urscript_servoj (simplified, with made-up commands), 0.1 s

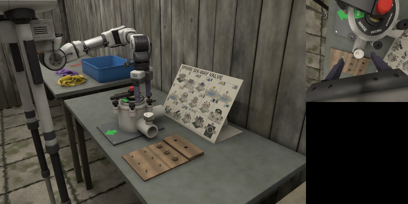R joints 4 102 87 111 78 88 -47, 464 -401 967, 0 0 -100, 93 38 0, 80. Torso joints 637. Base. Camera -109 -1154 1310, 60 71 -37, 76 -65 -3
servoj([0.0724, 1.7850, 1.5241, 1.9407, 1.3549, 1.5338, -0.8282])
rq_move(69)
set_torso([0.637])
set_base([0.000, 0.000, 0.0000])

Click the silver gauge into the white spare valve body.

servoj([0.0180, 1.8353, 1.4325, 2.0150, 1.2705, 1.5827, -0.8657])
